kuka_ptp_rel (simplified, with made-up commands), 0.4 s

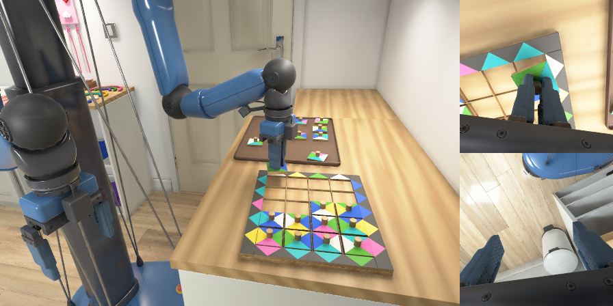R joints 8 -26 140 0 -114 -8, 258 -239 84, 0 0 -100, 0 100 0, 94. L joints -2 2 112 -1 -114 -6, 434 205 66, -1 1 -100, 14 99 1, 12. Torso joints 691. Base. Camera 672 -436 430, -46 77 -44, 87 48 -5

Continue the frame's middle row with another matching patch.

R: PTP_REL {A1 -0.08, A2 -0.04, A3 0.05, A4 -0.02, A5 0.00, A6 0.07}
L: PTP_REL {A1 -8.44, A2 10.31, A3 -13.39, A4 0.13, A5 3.10, A6 1.93}
L: GRIP(6.3)
